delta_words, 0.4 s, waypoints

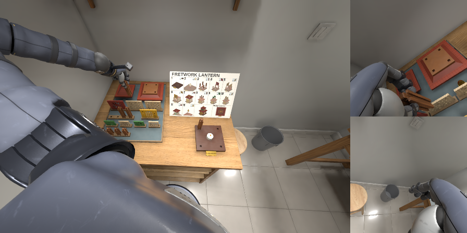R 513 236 154, 0 100 0, 57 0 82, 96, tips 15 -12 123, 21 106 124, 4 106 125, -13 107 122, -28 104 102. L -268 488 540, 0 100 0, -1 0 -100, 14, tips 15 -31 124, 23 -61 125, 6 -60 125, -10 -42 56, -22 -41 51. Base. Head 35 56. Camera 767, 0 83 56, 100 0 0

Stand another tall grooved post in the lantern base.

R near 1 tipaway 0t500500500 L right 99 down 22 near 3 tipaway 0 close 14t501486496i499506498m499507497r500500500l500499500 B500500500 E499500
